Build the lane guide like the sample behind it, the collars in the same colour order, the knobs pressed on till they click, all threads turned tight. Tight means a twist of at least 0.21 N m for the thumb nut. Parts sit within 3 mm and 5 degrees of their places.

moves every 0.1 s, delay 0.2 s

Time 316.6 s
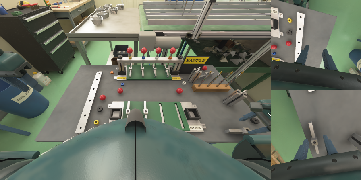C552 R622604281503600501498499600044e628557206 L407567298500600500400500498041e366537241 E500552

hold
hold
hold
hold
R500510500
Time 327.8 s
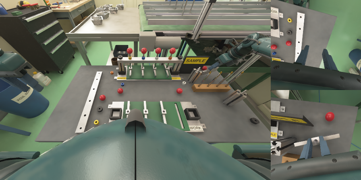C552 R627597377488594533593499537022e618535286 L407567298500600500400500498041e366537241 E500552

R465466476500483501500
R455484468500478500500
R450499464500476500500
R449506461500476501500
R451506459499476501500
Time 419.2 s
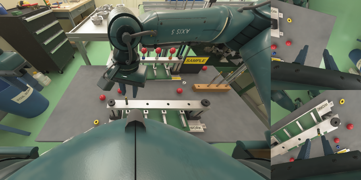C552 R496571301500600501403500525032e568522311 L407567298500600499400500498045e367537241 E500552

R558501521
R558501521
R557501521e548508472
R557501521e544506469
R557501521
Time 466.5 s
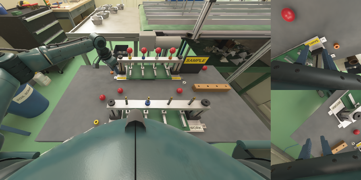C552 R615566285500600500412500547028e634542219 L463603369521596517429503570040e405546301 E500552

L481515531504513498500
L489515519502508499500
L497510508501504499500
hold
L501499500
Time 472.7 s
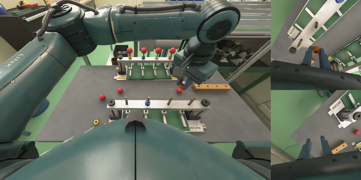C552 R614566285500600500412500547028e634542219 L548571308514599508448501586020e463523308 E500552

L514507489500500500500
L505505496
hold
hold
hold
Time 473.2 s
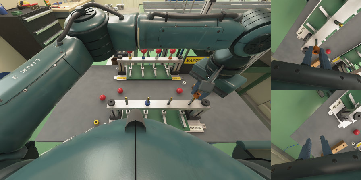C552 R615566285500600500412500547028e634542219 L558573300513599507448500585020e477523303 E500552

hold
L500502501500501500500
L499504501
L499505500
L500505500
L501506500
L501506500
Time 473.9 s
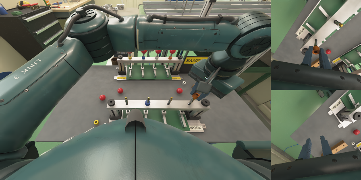C552 R615566285500600500412500547028e634542219 L558574300513599507449501586020e476524303 E500552

L501506500
L500505500
L500505500501500498500
L499504501504500493500
L499503500506500489500
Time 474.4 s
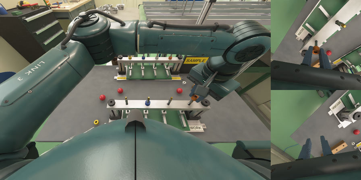C552 R615566285500600500412500547028e634542219 L558577300513599507449501586020e477526303 E500552

L499502500506500489500
L499503500505500491500e487498505
L500505500503500495500
L500506500
L500506500
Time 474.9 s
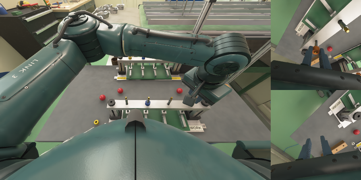C552 R615566285500600500412500547028e634542219 L557580300529594517449500586020e469526307 E500552

L500505500
L500506500
L500506500
L500506500
L500506500
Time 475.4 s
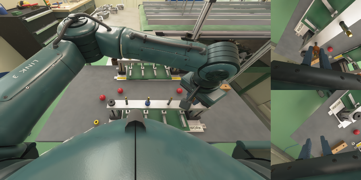C552 R615566285500600500412500547028e634542219 L557582300529594517449500586020e469527307 E500552

L500506500
L500506500
L500506500
L500506500
L500506500
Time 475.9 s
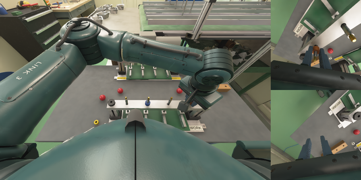C552 R615566285500600500412500547028e634542219 L557586300529594517449500586020e469529307 E500552

L500504500
L500502500
hold
hold
L500500500
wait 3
L500500500500500500520
hold
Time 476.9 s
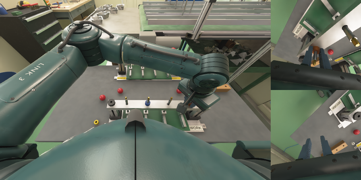C552 R615566285500600500412500547028e634542219 L557588300529594517449500586020e469530307 E500552

hold
hold
hold
hold
L500491500
L500481500
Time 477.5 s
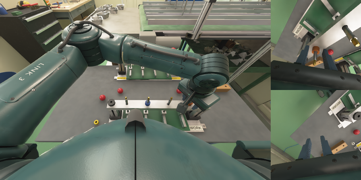C552 R615566285500600500412500547028e634542219 L557588300529594517449500586040e469530307 E500552

L499472501
L500469501
L500472500
L500479499
L500488500
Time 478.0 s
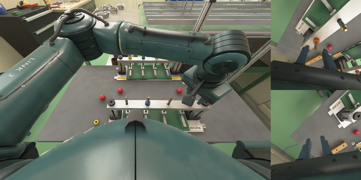C552 R615566285500600500412500547028e634542219 L557576300529594517449500586040e468526307 E500552

hold
hold
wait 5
B500499501
B499496503
B498492505
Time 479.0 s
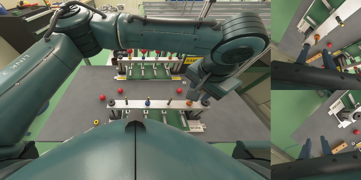C552 R615566285500600500412500547028e634542219 L557571300529594517449500586040e468523306 E500552

L501501500 B497487508
B497483512
B496479515
B495475517
B494472518
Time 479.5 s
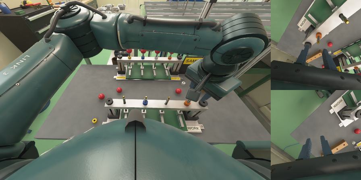C552 R615566285500600500412500547028e635542220 L557571300529594517449500586040e469523306 E500552

B494469521
B494467522
B494465524
B493464525
B493462526
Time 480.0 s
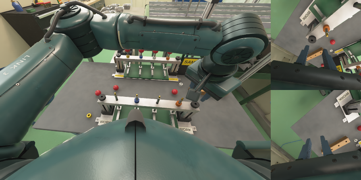C552 R615566285500600500412500547028e634542219 L557571300529594517449500586040e469523306 E500552

B493461527
B493461526
B493462526
B493463525
B493464525
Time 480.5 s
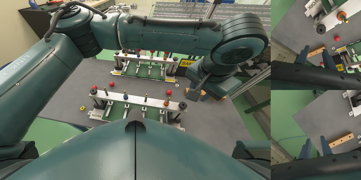C552 R614567285500600500412500547028e634542219 L557572300529594517449500586040e468523306 E500552

B493466523
B494468522
B495471520
B495474518
B495478515
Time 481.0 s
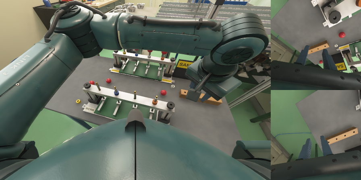C552 R614566285500600500412500547028e635542220 L557571300529594517449500586040e469523306 E500552

B496481512
B497485510
B498490507
B499495504
hold
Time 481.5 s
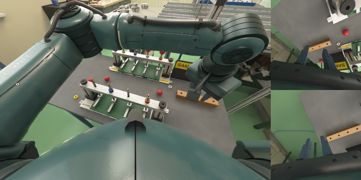C552 R614567285500600500412500547028e634542219 L557571300529594517449500586040e468523306 E500552

hold
hold
hold
L488500502500500501504
L475500505499499501500
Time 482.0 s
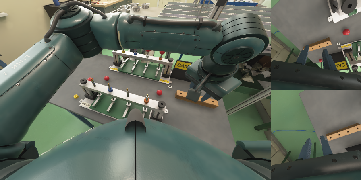C552 R615566285500600500412500547028e634542219 L557571300529594517449500586040e468523306 E500552

L460499509498498502500
L450499511498498503500
L442499512498498503500
L438500512498498504500e443500504
L438500513497498504500e443499499
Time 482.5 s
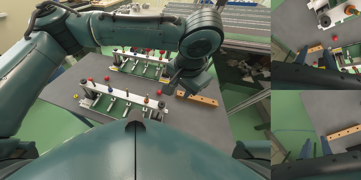C552 R615566285500600500412500547028e634542219 L539571303526595516447500585044e455524310 E500552

L437499513497498504500
L438499512498498504500
L437500513498497504500
L438500513497497504500
L437499513497498504500
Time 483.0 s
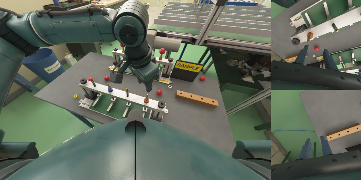C552 R615566285500600500412500547028e634542219 L502571310519597512443501582044e418526306 E500552

L437499513497498504500
L437499513498498505500e453504470
L438499513498498505500e456502467
L439499512497498504500
L438499513497497504500
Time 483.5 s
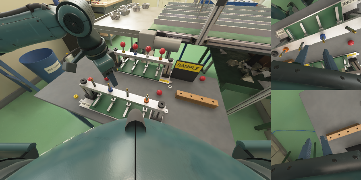C552 R615566285500600500412500547028e634542219 L469570315512599508440500580044e391529291 E500552

L437499513498497504500
L438499513498498504500
L438499513497498504500
L438500513497498504500
L439502512498498504500e486500474
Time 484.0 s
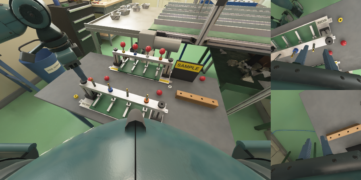C552 R615566285500600500412500547028e634542219 L439570321506600504437501578044e379532276 E500552

L444510511498498503500e489501478
L450520510498498503500e491507482
L465534508
L479543505500499502500
L491548502
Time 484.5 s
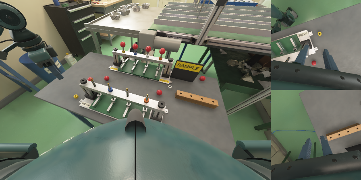C552 R615566285500600500412500547028e634542219 L408578326501600499434501575044e371536262 E500552

L497549501
L500549500
L500547500
L501539500
L501528500
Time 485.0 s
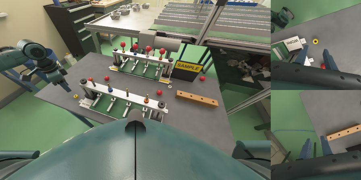C552 R615566285500600500412500547028e634542219 L405602326500600499434501575044e371541261 E500552

L500516500
hold
hold
hold
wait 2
L500499500
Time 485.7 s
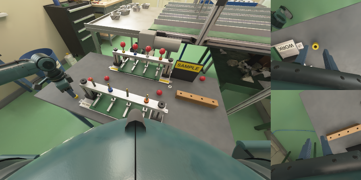C552 R615566285500600500412500547028e634542219 L405612327500600500434500575044e371544261 E500552

hold
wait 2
L500508501
L501517501e502500505
L501522500e502503504
L501519500e502504504
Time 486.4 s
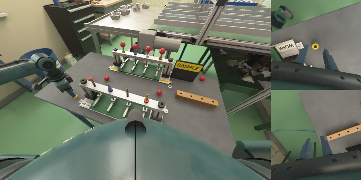C552 R615566285500600500412500547028e634542219 L405614327500600500434500575044e371545262 E500552

L501512500
hold
L500500500
hold
hold
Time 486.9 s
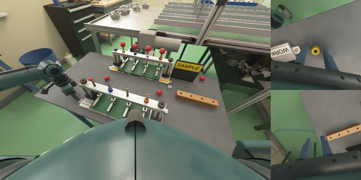C552 R615566285500600500412500547028e634542219 L406621327500600500434500575044e372546263 E500552

hold
L500500500499500500460
L500500500499500500460
L500500500500500500460
L500500500501500500467
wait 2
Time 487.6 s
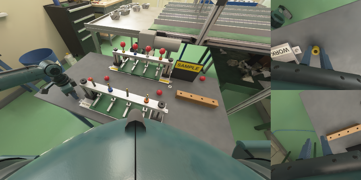C552 R615566285500600500412500547028e634542219 L406621327500600499434501575021e372546264 E500552

L500493500
L500481501
L500466501
L500453500
L503445500
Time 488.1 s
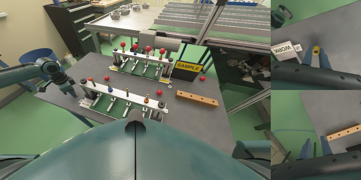C552 R615566285500600500412500547028e634542219 L406615327500600500434500575019e372545263 E500552

L508441499500500499500
L520445498501500498500
L536456496503500496500
L550466495504500495500e506488513
L556473494505500494500
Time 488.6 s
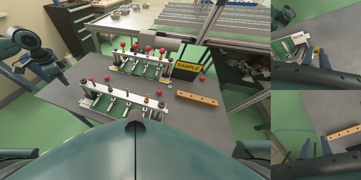C552 R615566285500600500412500547028e634542219 L412586327502600502434500575019e371539262 E500552

L558476493505500493500
L555480493504500493500
L546486495504500494500
L531495497503500496500
L517501498
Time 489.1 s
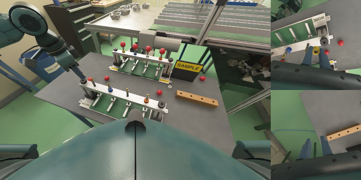C552 R615566285500600500412500547028e634542219 L441573324512599511434500575019e376534271 E500552

hold
hold
hold
hold
hold
L499501500
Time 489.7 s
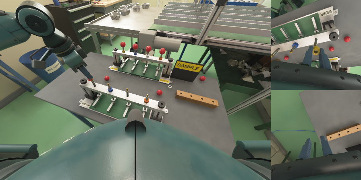C552 R615566285500600500412500547028e634542219 L447573323515598513434500575019e378534275 E500552

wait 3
L501501500
L502504500500501500500
L502506499
L501506499
L500505500
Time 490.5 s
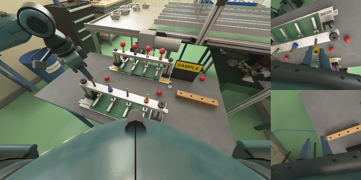C552 R615566285500600500412500547028e634542219 L447574323515598513434500575019e378534275 E500552

L500505500
L499506500
L499506499
L500506499
L500505500499500501500
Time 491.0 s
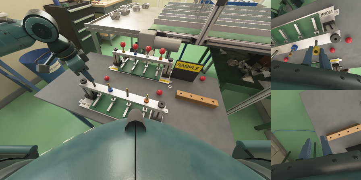C552 R615566285500600500412500547028e634542219 L447577323515598513434500575019e378535275 E500552

L500503501496500505500
L501502501493500509500
L501503501492500510500
L501504500492500509500
L500505500e509497510
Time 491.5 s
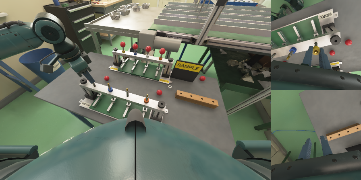C552 R615566285500600500412500547028e634542219 L447579323507600505434500575019e382535281 E500552

L500506500499500502500e503497503
L500506500
L500506500
L500506500
L500505500
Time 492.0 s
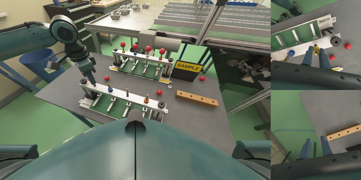C552 R615566285500600500412500547028e634542219 L447582323500600500434500575019e384534284 E500552

L500506500
L500506500
L500506500
L500506500
L500506500
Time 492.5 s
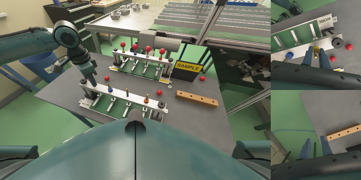C552 R615566285500600500412500547028e634542219 L447586323500600500434500575019e384536284 E500552

L500505500
L500505500
L500504499
hold
L500502500
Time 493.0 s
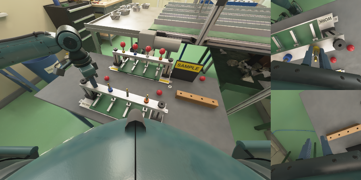C552 R615566285500600500412500547028e634542219 L447588323500600500434500575019e384537284 E500552

hold
L500500500
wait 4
L500500500500500500521
hold
hold
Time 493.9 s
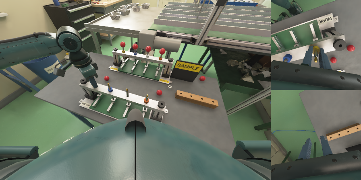C552 R615566285500600500412500547028e634542219 L448588323500600500434500575025e384537284 E500552

hold
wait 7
L501500500
hold
hold
hold
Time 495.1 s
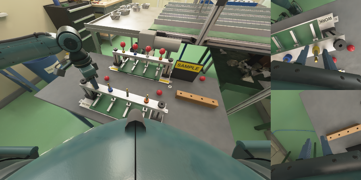C552 R615566285500600500412500547028e634542219 L448588323500600500434500575040e384537284 E500552

R493505508500499500516 L499489499
R486511517500497500500e504491514 L496478497500498500500
R478517526500495500500 L482474490500493500500
R472521533500494500500 L467477480500488500500
R466525538500493500500 L455483473500484500500
R465526541500492500500 L450488469499481500500
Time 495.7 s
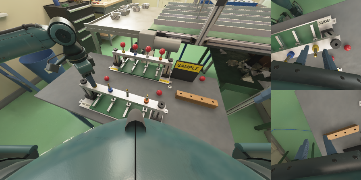C552 R609571291500600500410500544044e635540225 L445581321500600500431500572040e382534281 E500552

R465527541501492500500 L448490468499480500500
R465527541501493500500 L449490468500481500500
R465527542501493500500 L448490468500481500500
R464527542501492500500 L448491468499480500500
R464527542501492501500 L448491468499480500500
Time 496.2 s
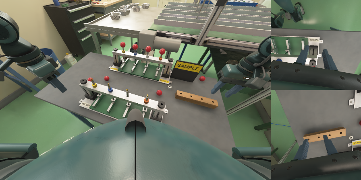C552 R590585312501600500405501531044e634538252 L419574305500600500411500546040e368536252 E500552

R465526542500493501500 L449490468499481501500e500510446
R466527542500493500500 L451490470499482501500e505512454
R466527542501492500500 L456492473499484500500e505509460
R468524539501493500500 L466494479500488500500e506502471
R471523535501494500500 L476496485500491501500e505497480
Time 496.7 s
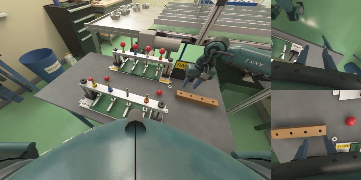C552 R571599334500600499402500517044e622543280 L393568287500600500401501512040e367540222 E500552

R480521526501495500500 L487498493500495501500e502497489
R488518516501497500500e485505514 L495499498
R496510507e494502505
Re498498502
hold
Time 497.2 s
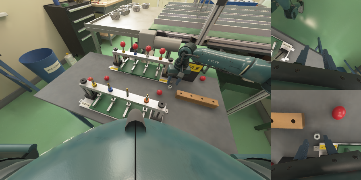C552 R557611349500600500400500507044e609548295 L382566280500600500400500498040e369540212 E500552

hold
hold
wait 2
R501500500
hold
hold
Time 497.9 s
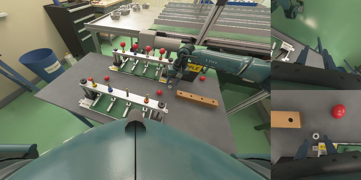C552 R557611350500600501400500507044e608548295 L382566280500600500400500498040e369540212 E500552

hold
R500509500
R500517500
R500521499
R499518500
R499512500
